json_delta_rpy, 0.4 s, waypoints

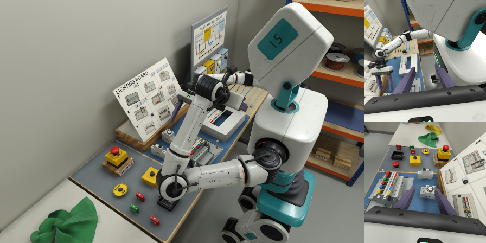R 540 37 121, 10 73 -68, 99 -15 -1, 66. L 226 94 400, -7 -75 -65, -100 9 0, 66. Base. Camera -5 799 926, 43 -63 -65, -84 -54 -2

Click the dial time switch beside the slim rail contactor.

{"right": {"position": {"x": 25.5, "y": 5.0, "z": 0.9}, "rotation": {"roll": 0.4, "pitch": -0.4, "yaw": -1.2}}, "left": {"position": {"x": 0.0, "y": 0.1, "z": -0.2}}}
